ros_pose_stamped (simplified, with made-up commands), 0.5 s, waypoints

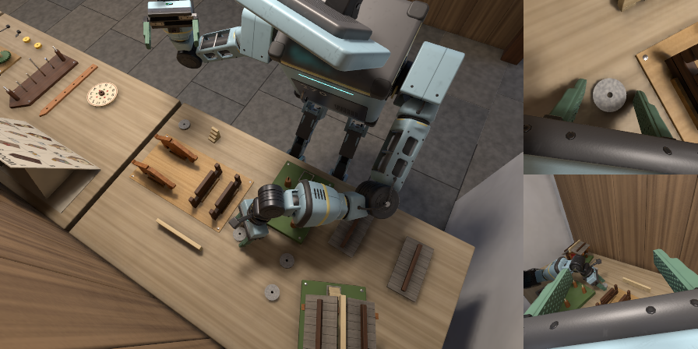R 347 -367 412, 79 61 -8, 61 -78 11, 110. L 617 -50 17, 38 -35 -86, -68 -73 0, 65. Base. Camera 798 188 969, -37 -26 -89, -49 87 -5
right_pose: {position: {x: 0.3475, y: -0.3670, z: 0.4118}, orientation: {x: -0.683, y: -0.273, z: -0.652, w: 0.182}}
right_gripper: {position: 0.1100}
left_pose: {position: {x: 0.6170, y: -0.0499, z: 0.0174}, orientation: {x: 0.897, y: -0.351, z: 0.250, w: 0.098}}
left_gripper: {position: 0.0645}
base: {forward: 0.0000, left: 0.0000, turn_left: 0.000}

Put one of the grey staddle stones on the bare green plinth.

right_pose: {position: {x: 0.3471, y: -0.3669, z: 0.4120}, orientation: {x: -0.683, y: -0.273, z: -0.652, w: 0.182}}
left_pose: {position: {x: 0.6171, y: -0.0499, z: 0.0153}, orientation: {x: 0.897, y: -0.351, z: 0.251, w: 0.098}}
left_gripper: {position: 0.0353}
base: {forward: 0.0000, left: 0.0001, turn_left: 0.000}
